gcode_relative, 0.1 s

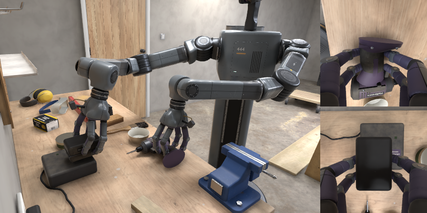R 693 -622 100, 24 -23 -94, -69 -72 0, 71, tips 22 -44 175, 22 46 176, -22 41 175, -22 -40 175. L 572 -338 37, 17 -11 -98, 74 -64 20, 51, tips 21 32 176, 22 -38 175, -22 -36 175, -22 35 176. Camera 1330 -251 518, -92 -15 -36, -17 98 2

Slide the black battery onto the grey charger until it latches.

T1 G91 G1 X0.0 Y0.0 Z0.0 A0.0 B0.0 C0.0 S56.2
T2 G91 G1 X0.1 Y-0.6 Z0.5 A0.1 B-0.2 C-0.1 S52.7
T2 M100 (thumb) -0.1 1.4 0.2
T2 M100 (middle) 0.0 -1.7 0.3
T2 M100 (ring) 0.0 1.4 0.2
